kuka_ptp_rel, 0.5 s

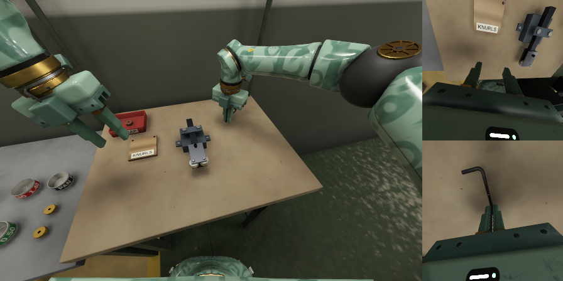R joints 113 9 -110 63 -102 95 -124, 606 -62 29, 0 -2 -100, -55 -84 1, 4. L joints 115 64 -77 127 -101 113 -139, 387 217 162, -1 -25 -97, 18 -95 24, 47. Torso joints 240. Base. Camera 186 0 390, 65 0 -76, 0 -100 0

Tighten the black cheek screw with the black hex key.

R: PTP_REL {A1 6.99, A2 3.11, A3 3.74, A4 4.86, A5 2.68, A6 5.00, A7 11.66}
R: GRIP(0.0)
L: PTP_REL {A1 -14.31, A2 -11.17, A3 11.81, A4 -2.56, A5 11.42, A6 -30.19, A7 10.76}
L: GRIP(42.9)
